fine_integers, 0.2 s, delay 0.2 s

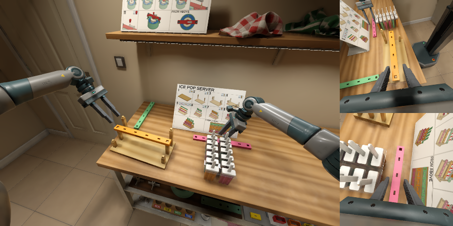R 728 -142 913, -1 34 -94, 100 3 0, 52. L 579 438 1061, -6 -61 -79, -100 9 0, 46. Base. Head 14 37. Camera 141 24 1491, 77 20 -60, 25 -97 0
72816,-14189,91292,-20003,-20563,-3517,5161,57937,43779,106112,17414,-19159,5996,4615,0,0,0,2503,6450

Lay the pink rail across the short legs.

72805,-14188,90539,-20056,-20520,-3516,5161,57958,43789,106110,17416,-19158,5999,4615,0,10,-1,2503,6474
